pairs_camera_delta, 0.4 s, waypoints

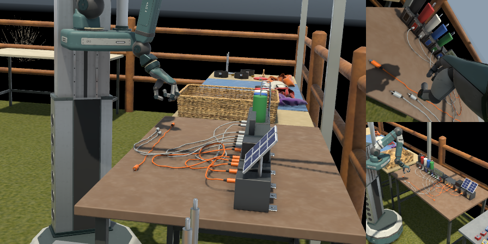R -72 -82 2158, -8 99 9, 97 10 -24, 10, tips 18 29 107, 17 65 108, 7 43 74. Base. Camera 498, 4 -98 -21

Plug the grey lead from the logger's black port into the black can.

position x=-6 y=+45 z=+9 grip=+1 thumb thumb_x=+0 thumb_y=+0 thumb_z=+0 index index_x=+0 index_y=+1 index_z=+0 middle middle_x=+0 middle_y=+0 middle_z=+0
